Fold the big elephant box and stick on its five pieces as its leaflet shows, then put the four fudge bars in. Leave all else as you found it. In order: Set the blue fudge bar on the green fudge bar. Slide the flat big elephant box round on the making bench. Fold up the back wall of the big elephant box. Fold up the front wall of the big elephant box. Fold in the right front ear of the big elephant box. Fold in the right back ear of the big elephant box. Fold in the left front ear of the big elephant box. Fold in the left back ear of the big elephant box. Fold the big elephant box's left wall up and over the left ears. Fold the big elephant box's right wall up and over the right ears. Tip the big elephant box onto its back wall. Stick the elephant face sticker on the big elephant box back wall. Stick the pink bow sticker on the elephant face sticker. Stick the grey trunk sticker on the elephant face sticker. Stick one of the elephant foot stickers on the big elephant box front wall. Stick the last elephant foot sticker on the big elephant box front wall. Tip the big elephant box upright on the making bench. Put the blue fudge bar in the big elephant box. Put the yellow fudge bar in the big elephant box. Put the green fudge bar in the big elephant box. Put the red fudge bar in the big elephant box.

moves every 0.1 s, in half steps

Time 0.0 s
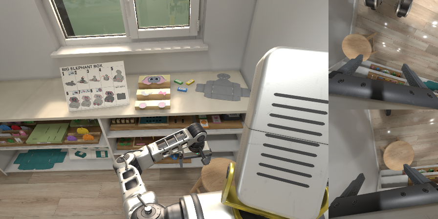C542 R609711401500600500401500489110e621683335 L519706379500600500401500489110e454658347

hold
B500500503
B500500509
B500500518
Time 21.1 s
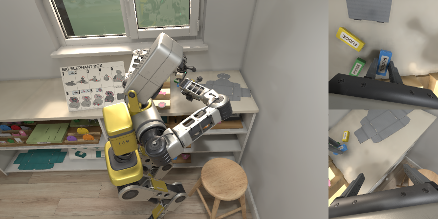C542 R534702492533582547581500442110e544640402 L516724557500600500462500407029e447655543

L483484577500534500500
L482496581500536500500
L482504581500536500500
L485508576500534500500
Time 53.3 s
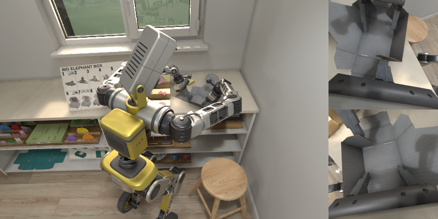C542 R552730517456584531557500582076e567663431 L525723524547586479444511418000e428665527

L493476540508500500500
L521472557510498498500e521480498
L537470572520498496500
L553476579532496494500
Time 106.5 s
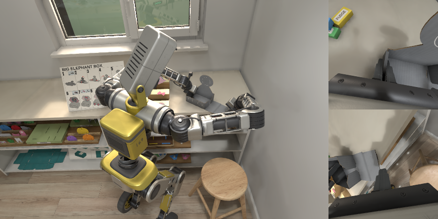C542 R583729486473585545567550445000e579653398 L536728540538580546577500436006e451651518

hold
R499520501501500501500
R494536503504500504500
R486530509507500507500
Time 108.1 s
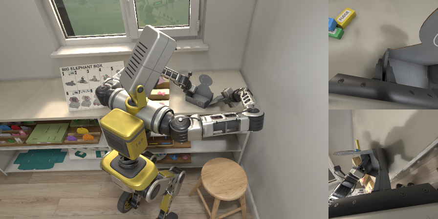C542 R570712498454566560552575458000e579656398 L535728542537581547578501437006e451651518

hold
hold
hold
hold
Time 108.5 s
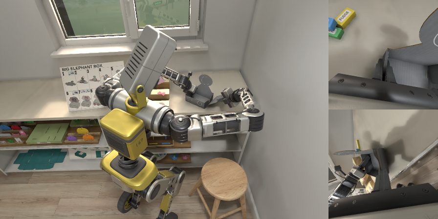C542 R570712498454565560552575459000e579656398 L535728542537581547578501437006e451651518

R503504500
R507494495
R510486493
R512480492
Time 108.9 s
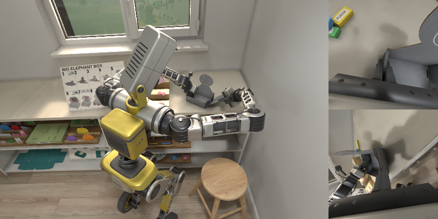C542 R571710497455566560552574458000e579655397 L537728541538580546578499437006e452651518

R515478492e500484492
R517480491
R511484494
hold
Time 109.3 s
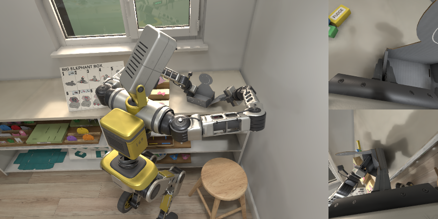C542 R573708496455567559552574457000e579653396 L537728540541580544577495436007e451651519

hold
R504494498
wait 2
R501504501
R500512503501502501520
R503514500
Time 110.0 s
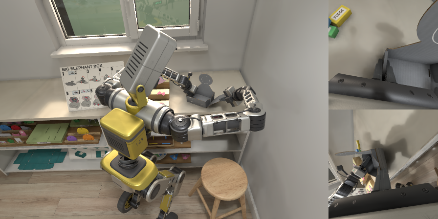C542 R572709496454566559552574457000e579653397 L537728540540580544577497436007e451651518

R507512495
hold
hold
hold
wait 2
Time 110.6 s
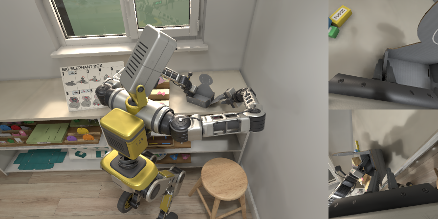C542 R573711496454566559552574457019e579654396 L537728540540580545577497436007e451651518

R508508494510502510480
R517518488519502518500
R523526484522504520500
R524526486525508520500
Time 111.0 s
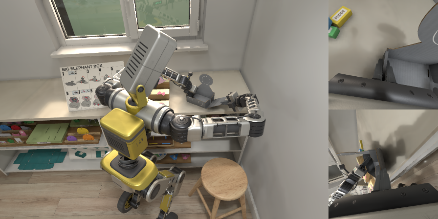C542 R575714494448556565544582465000e579661394 L537728540540580545577498436006e451651518

R524526486525512520500
R525526488525516520500
R525526491525520517500
R525526491525522517500
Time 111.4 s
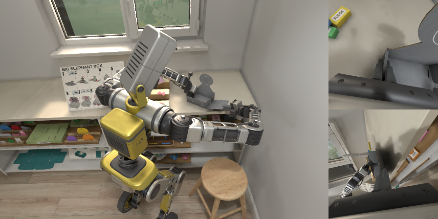C542 R578720491445535576529593477000e578671391 L537728540540580545577497436006e451651518

R525524491523526516500
R527522492522530515500
R527518492517532511500
R528516490514536508500
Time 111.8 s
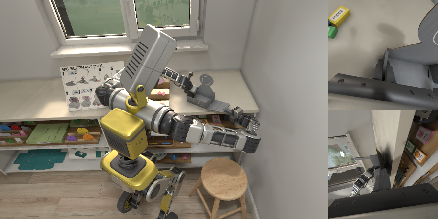C542 R580725490452518586515598488000e576679387 L538728540541580545577497436006e451651518

R531508490512540505500
R532504489508544500500
R535500489506546497500
R536498487504546496500
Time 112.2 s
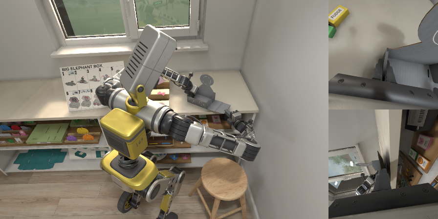C542 R581726489471510595511599492000e574683380 L538728539541580544576496436006e452651518

R538496486504546496500e487508450
R539498484503544497500e486512457
R536500484500534497500
hold
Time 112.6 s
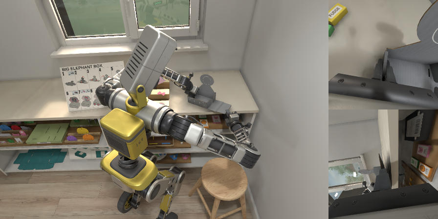C542 R584725488491509599511599492000e572684373 L539728538542580544576495436007e452651518

hold
hold
hold
R525500488499496499500
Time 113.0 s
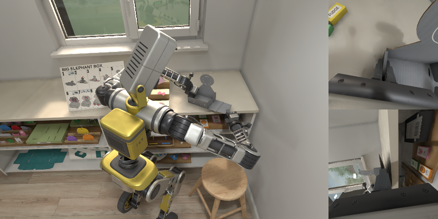C542 R584725488493509599511599492000e571685373 L539728538542580543576495435007e452651518

R524500486497480500500
R519502482494470503500
R515502478494464503500
R515502475493462502500
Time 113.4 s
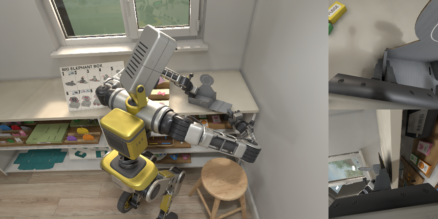C542 R585725489474509596511599493000e574682380 L539728537542580543576495435008e452651518

R515504475493460502500
R514504473493458502500
R516504471493460502500
R516502471494472500500
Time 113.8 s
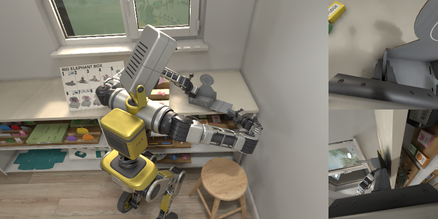C542 R585725488451511586510599493000e575682391 L539728536542580543576495435008e452651518

R517502472496488499500
R519502474500508497500
R523500475501524496500
R530498479501536496500
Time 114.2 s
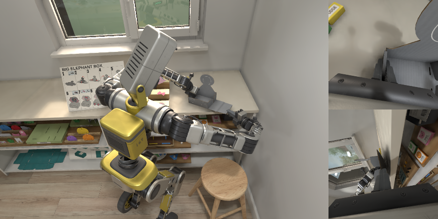C542 R584725487453511587510599493000e575682388 L540728537543580543575495434008e452651518

R535498480501542496500
R537500480503546494500
R539500481503550494500e492494438
R540500480503552494500
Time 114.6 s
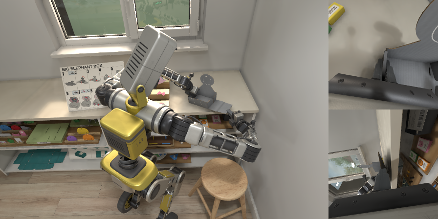C542 R585725487475509596511599493000e574682378 L540728537543580543575494434008e452651518

R539500479501548496500
R536502479500536497500
hold
hold
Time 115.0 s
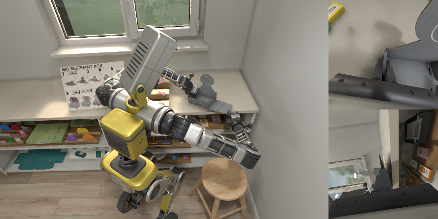C542 R586725487493508599510599493000e572684373 L540728537543580542575494434008e452651518

hold
hold
R517502470496498499500 L476506532507500510500
R504506457494486500500 L476506532509506508500
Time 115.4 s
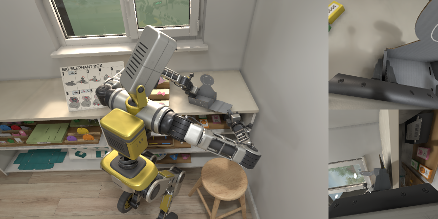C542 R585724487491508599511599493000e572683373 L540728536543580541575494434008e452651518

R490508449494478503500 L477504533510512510500
R481506444493472505500 L476504535510514510500
R475504442492468503500 L479504535510514507500
R472506442492466503500 L479504538510514507500
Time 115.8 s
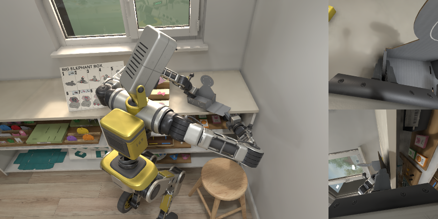C542 R579725481473511596509599492000e573679371 L540728535548580536565495424008e449651519

R469506442492464506500 L480504539510512507500e486492506
R468506443492462506500 L480504539510512507500
R467506445493458505500 L482504540510510507500
R471508449493454505500 L482504543512508505500
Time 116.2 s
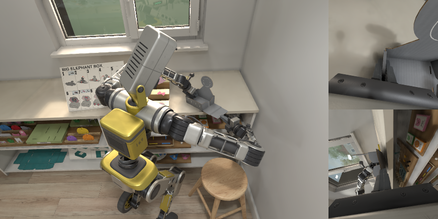C542 R570725475453512588508599490000e574677371 L540728534553580529554494416008e447650520

R483506457493452505500 L481504545512502505500
R496506463493452505500
R503506467494464503500
R507506469496482502500
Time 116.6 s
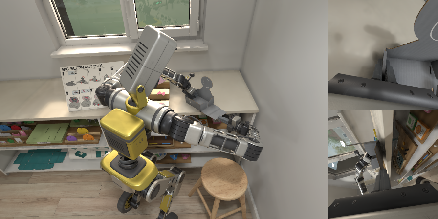C542 R567725473434512574507599490000e575679378 L540728534554580527551494414008e446650521

R510506468497502497500
R513506471498520496500
R522504474501532496500
R526504475501536496500
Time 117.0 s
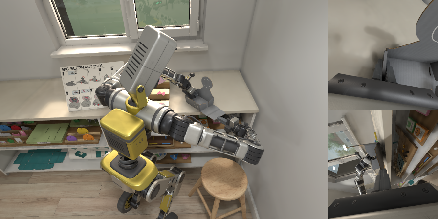C542 R566725472443512581507599490000e574677373 L540728534555580526550494414008e446650521

R527504476500540494500 L478506545
R527504476500540494500
R526506475498530496500
R526506475
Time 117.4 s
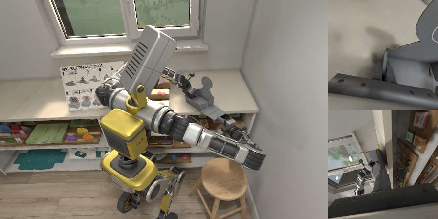C542 R566725472461512591507599490000e572676366 L540728534555579526550494414008e446650521

hold
hold
hold
R520504475497492500500
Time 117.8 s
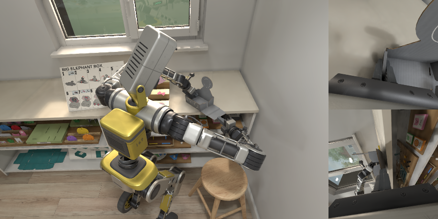C542 R567725472462512592508599490000e572676366 L540728534554580527551494414008e446650521

R519504474496476502500e508490515
R513506471494466503500
R509506470493460505500
R506508467493458505500
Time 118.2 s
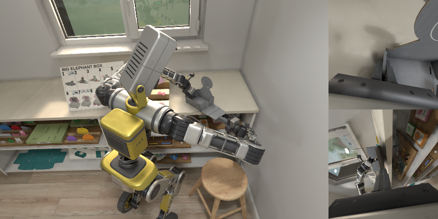C542 R568724473446512583507599490000e574677373 L540728534554580527551494414008e446650521

R506508467494456503500
R507506466494456503500
R507504466493460502500
R509506467494484500500
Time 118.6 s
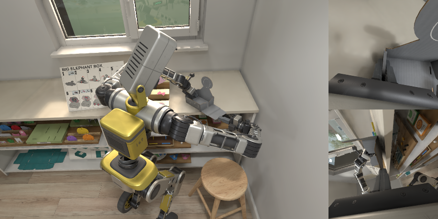C542 R567724472428512568508599490000e575679382 L540728533554580526551494414008e446650521

R510506468497510497500
R517504470500526497500
R524502474501534496500
R526504475500538494500
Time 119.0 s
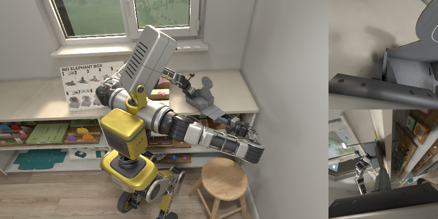C542 R566725472438512578507599490000e574678375 L540728534555580526550494414008e446650521

R527504473500542494500
R529504475500544494500
R529506475500542494500
R529506475498530496500
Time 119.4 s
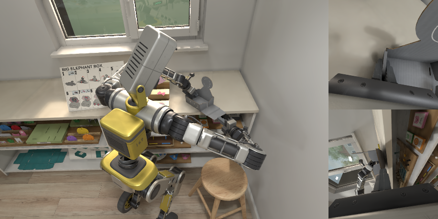C542 R567724472460512591507599490000e572675366 L540728534555579526550494414008e446650521

hold
hold
hold
R520504472497492500500
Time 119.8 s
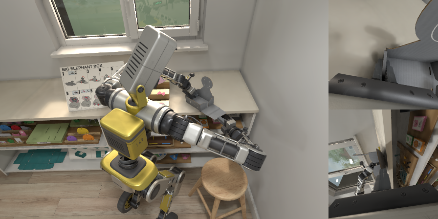C542 R567724472464512593508599490000e572675365 L540728534554580526551494414008e446650521

R517504472496476502500
R513506471494464503500
R510508468493460505500
R509508467493458505500
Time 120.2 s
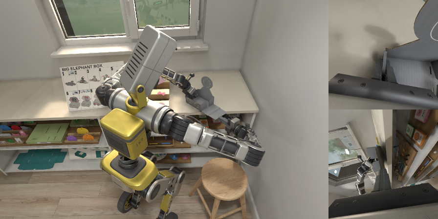C542 R568724472444512582507599490000e574677371 L540728533554580526551494414008e446650521

R506506467494456503500
R507506466494456503500e508504551
R507506466494462503500
R510506468494486500500
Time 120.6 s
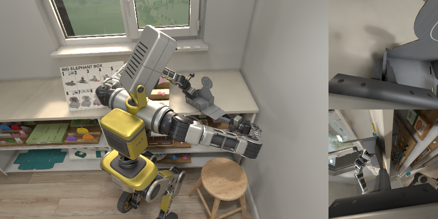C542 R568724472428512569507599490000e575679381 L540728533554580526551494414008e446650521

R512506470497510497500
R516504471501526496500
R522502474501534496500
R526504475500538494500
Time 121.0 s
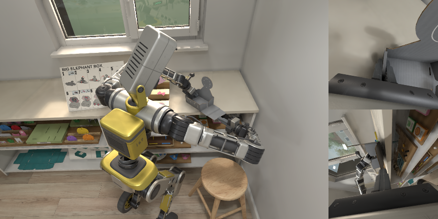C542 R567724471443512581507599490000e574677374 L540728534555579526550494414008e446650521

R527504476500540494500
R524504474500540494500
R523504472500536494500
R520506472500522497500
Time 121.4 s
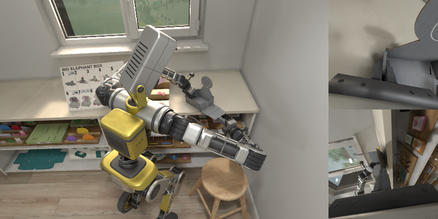C542 R568724471465512593508599490000e572675365 L540728534554580526551494414008e446650521

hold
hold
hold
R516504474496486502500
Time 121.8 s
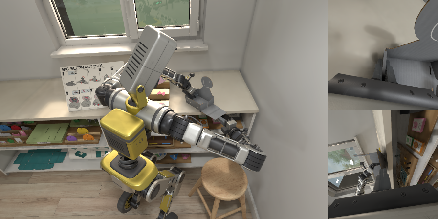C542 R568724471465512593507599490000e572675364 L540728534554580526551494414008e446650521

R513504474494472503500
R510506474494464503500
R495502490496460504500
R492504500496460504500
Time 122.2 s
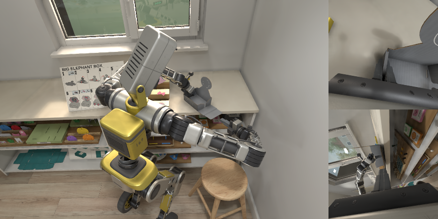C542 R570725468442514581508599489000e573676370 L537728539551580532554499416006e446650521

R493502502496464504500
R496502502497476503500
hold
hold
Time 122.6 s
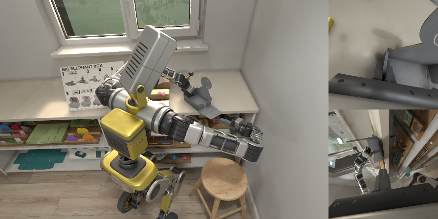C542 R569725468431514571508599488000e575679377 L537728539550580532554500416006e446650521

hold
R500500500
hold
R500502500
R499520507503508500500
R499540516504514501500
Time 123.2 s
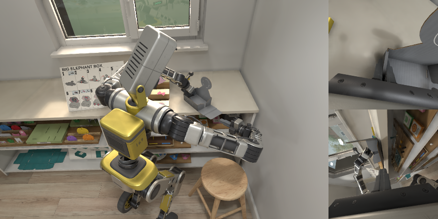C542 R569728469434513574507599489000e574679377 L537728539550580532554500416006e446650521

R498550523504518501500
R497548527504520501500e493524513
R490532534503520500500
R483514539501518499500
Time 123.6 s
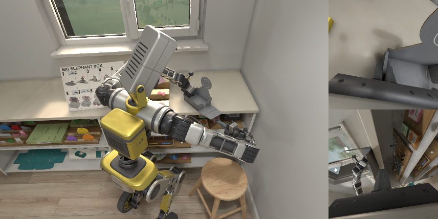C542 R567736475445510583505599491000e573685379 L537728539550580532554500416006e446650521

R478500542501516499500
R479490538500514497500
R487474526497512494500
R495462512491512492500
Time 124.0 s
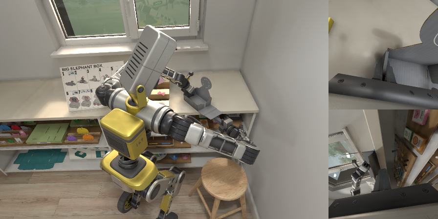C542 R564732482454513588508599489000e573684378 L537728539550580532554500416006e446650521

R498454509484510488500
R495454509477508484500
R492456512472506480500
R489458515469506477500
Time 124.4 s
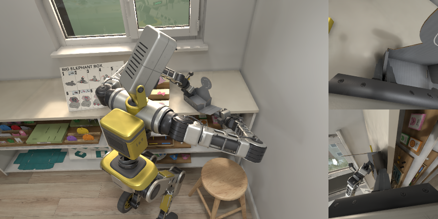C542 R562724483460531587517595474000e575673373 L537728539551580532554500416006e446650521

R488462522469506477500e515434516
R488468525471504481500e514438529
R486472527474502484510e513432545 Le500500500
R483476533475500485509e509424560
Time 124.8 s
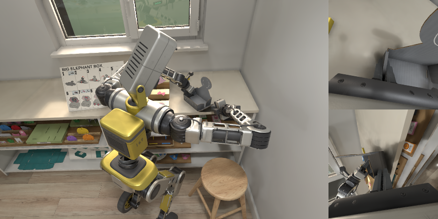C542 R559717488469553579529584455002e578659379 L537728539551580532554500416006e446650521

R480480542480500487524e506424571
R478488548487502491500e500444574
R475498551493502496531e496458572
R475508551494500497500e490462578
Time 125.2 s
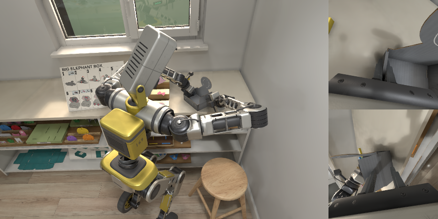C542 R554715499473563573535577446040e578647394 L537728539550580532554500416006e446650521

R476512549491500495500e483458583
R483512539488504489500e472440583
R495508526487506485500e461426578
R502506518485508481500e457432570
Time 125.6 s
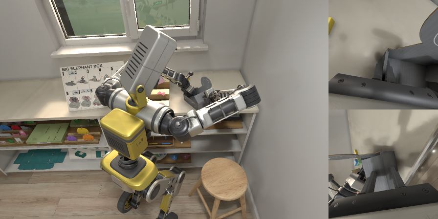C542 R551716506481571567540568439040e573635411 L537728539550580532554500416006e446650521

R505512513484508479500e465456552
R506518508484510477500e477482539
R507520507482510475500e490506529
R509522508480510471500e495520528
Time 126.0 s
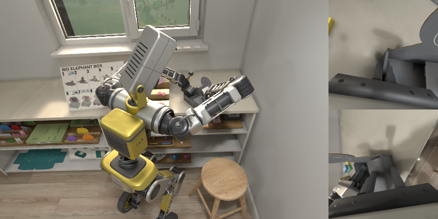C542 R552719507496580560546555430040e568630420 L537728539550580532554500416006e446650521

R510524510480510465500e493526537
R513528509480510463500e488530546
R516532509480508463495e485536549
R519532506477506463500e482538549
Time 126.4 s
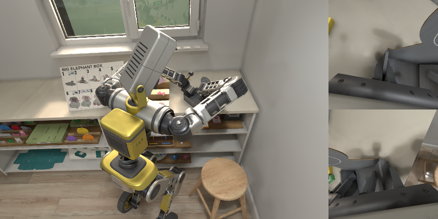C542 R555726510524586546553528420036e565636429 L537728539550580532554500416006e446650521

R520526505477506463486e481540547
R520514499477504463500e480536542
R518504495479502464491e483532533
R514496491483502471500e488524522
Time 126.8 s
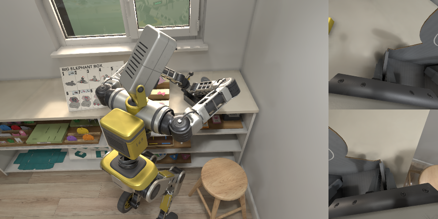C542 R558728510547582532555501417014e561644437 L537728539550580532554500416006e446650521

R515496490488502478500e496522510
hold
hold
hold
